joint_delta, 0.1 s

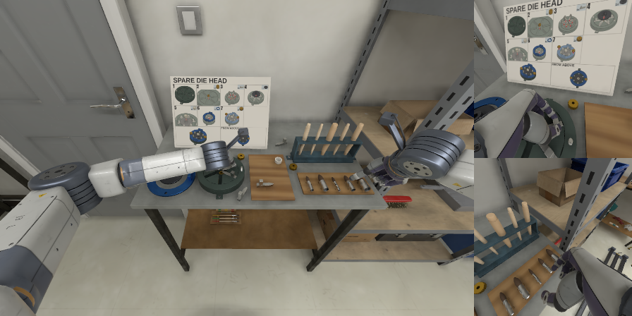R joints 59 81 -58 125 -124 82 -59, 496 -374 967, 30 36 -88, 40 -89 -23, 27, tips 15 17 124, 15 76 125, 6 44 74, -10 40 66, -21 39 60. L joints 72 26 -85 100 30 -77 120, 626 19 897, 25 -42 -87, -85 -53 1, 1, tips 15 -34 124, 16 -56 125, 6 -45 62, -10 -43 56, -22 -42 51. Torso joints 664. Base. Head 0 43. Camera 133 0 1381, 73 0 -68, 0 -100 0

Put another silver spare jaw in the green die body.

R561462448502454479424501t500500500i500500500m500500500l500500500 L500500500501500500500499t502486495i503514495m500500500r500501500l501501501 B500500500 E499500
